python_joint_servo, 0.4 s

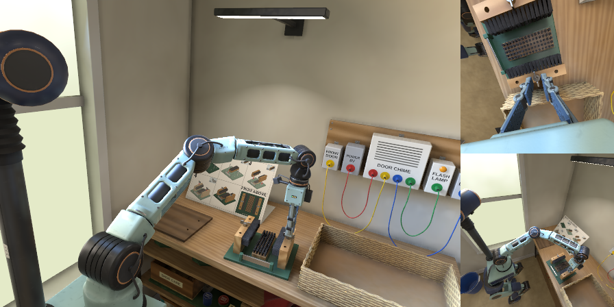R joints 2 58 -66 65 51 85 33, 549 -326 907, 0 1 -100, 100 -2 0, 23. Torso joints 242. Base. Camera -382 -436 1481, 88 35 -32, 39 -92 8
arm.servo_j([0.041, 1.009, -1.148, 1.131, 0.895, 1.489, 0.573])
arm.gripper.move(0.023)
torso.move(0.242)
base.move(0.000, 0.000, 0.000)

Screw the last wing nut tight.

arm.servo_j([-0.111, 0.850, -1.243, 1.322, 0.854, 1.375, 0.367])
arm.gripper.move(0.050)
